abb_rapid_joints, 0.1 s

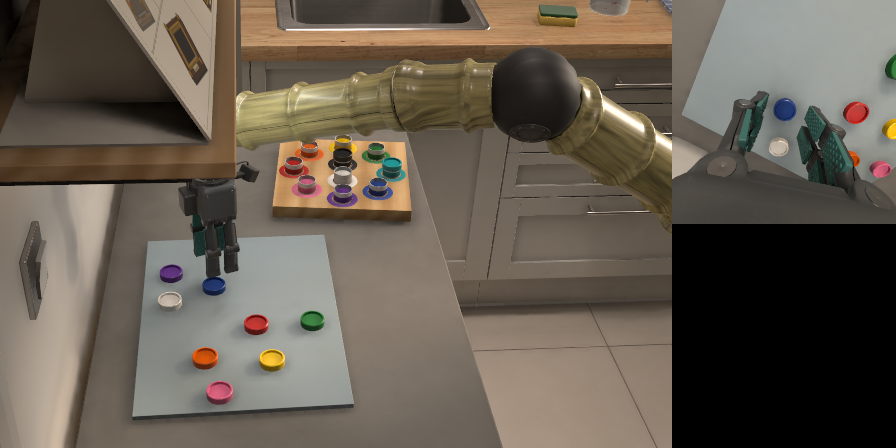R joints 128 -5 -43 75 38 -69 -49, 845 -495 934, -1 0 -100, -11 99 0, 50. Torso joints 469. Camera 1083 715 1833, -28 -78 -56, -95 32 3
MoveAbsJ [127.9,-5.2,-43.0,75.5,38.1,-68.7,-49.0], vmax, fine, tool0;
g_MoveTo 50.2;
Set_torso [469.2];

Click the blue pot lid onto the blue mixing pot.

MoveAbsJ [127.1,-5.5,-42.7,75.6,38.7,-67.2,-47.9], vmax, fine, tool0;
